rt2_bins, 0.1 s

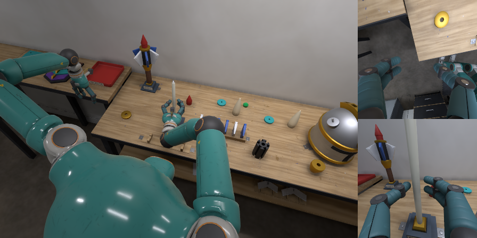R 560 211 165, 89 45 -3, 45 -89 -2, 26, tips 0 -22 145, 12 21 147, -12 21 147. L 333 574 197, 1 0 -100, 0 -100 0, 68, tips 0 43 146, 12 -42 147, -12 -42 147. Base. Camera -74 -215 948, 54 34 -77, 53 -85 0

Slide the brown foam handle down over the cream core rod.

0 128 128 128 128 128 128 202 128 128 128 128 128 128 128 128 128 128 128 128 128 128 128 118 128 128 128 128 128 128 128 128 128 128 128 128
